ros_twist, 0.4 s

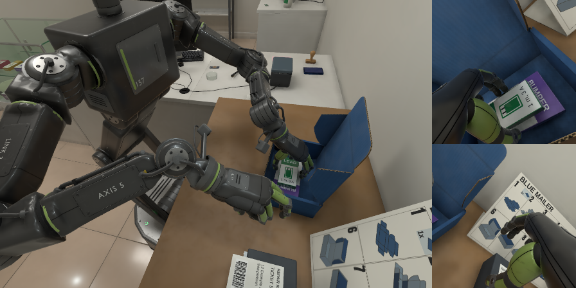R 532 -201 179, 31 4 -95, 91 29 31, 73, tips 15 3 125, 24 91 126, 6 90 125, -10 40 66, -22 39 59. L 554 38 44, 0 0 -100, -99 -14 0, 66, tips 15 -6 124, 24 -87 125, 7 -87 125, -10 -41 65, -21 -39 59. Base. Camera 570 -425 609, -36 59 -72, 88 47 -6

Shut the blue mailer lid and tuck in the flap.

right_twist: {linear: {x: 0.000, y: 0.000, z: 0.000}, angular: {x: 0.00, y: 0.00, z: 0.00}}
right_gripper: {position: 0.073}
right_thumb: {thumb_x: 0.000, thumb_y: 0.000, thumb_z: 0.000}
right_index: {index_x: 0.000, index_y: 0.000, index_z: 0.000}
right_middle: {middle_x: 0.000, middle_y: 0.000, middle_z: 0.000}
right_ring: {ring_x: 0.000, ring_y: 0.000, ring_z: 0.000}
right_little: {little_x: 0.000, little_y: 0.000, little_z: 0.000}
left_twist: {linear: {x: -0.010, y: -0.001, z: 0.156}, angular: {x: 0.00, y: 0.00, z: 0.00}}
left_gripper: {position: 0.065}
left_thumb: {thumb_x: 0.000, thumb_y: 0.000, thumb_z: 0.000}
left_index: {index_x: 0.000, index_y: 0.000, index_z: 0.000}
left_middle: {middle_x: 0.000, middle_y: 0.000, middle_z: 0.000}
left_ring: {ring_x: 0.000, ring_y: 0.003, ring_z: 0.003}
left_little: {little_x: 0.000, little_y: 0.000, little_z: 0.000}
cmd_vel: {linear: {x: 0.000, y: 0.000}, angular: {z: 0.000}}
